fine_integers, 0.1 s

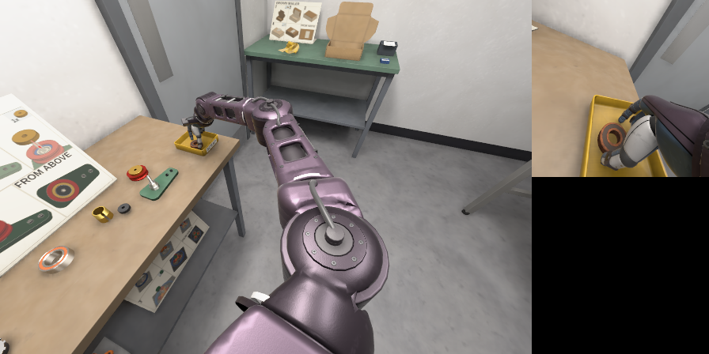R 627 -447 25, 7 20 -98, 94 -34 0, 35, tips 13 6 105, 13 70 106, 5 38 53, -8 35 47, -18 35 43. Base. Camera 92 -72 479, 34 -58 -74, -86 -51 0
62661,-44696,2455,-24672,-17217,-2595,3547,1272,586,10465,1336,6981,10557,546,3805,5279,-847,3503,4708,-1833,3497,4259,0,0,0

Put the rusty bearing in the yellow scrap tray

62256,-44292,6946,-24587,-17154,-2724,4211,1272,286,10465,1336,7581,10557,546,3605,5879,-848,3405,5192,-1733,3297,4759,-2,-10,-4
